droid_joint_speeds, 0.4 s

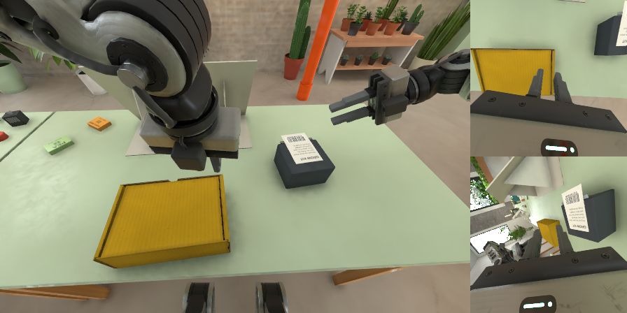R joints 92 67 -98 84 -26 71 4, 472 -239 186, 3 88 -47, -2 -47 -88, 30. L joints 129 24 -105 130 -76 71 96, 315 48 190, 25 -2 -97, -9 -100 0, 22. Torso joints 315. Base. Head 0 48. Camera 120 0 427, 67 0 -74, 0 -100 0

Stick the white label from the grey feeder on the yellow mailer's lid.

[0.00, 0.00, 0.00, -0.01, 0.00, 0.01, 0.00, 0.73, -0.01, 0.00, 0.00, -0.01, 0.00, 0.00, -0.01, 0.80, 0.000, 0.028, 0.002, 0.113, 0.00, 0.00]
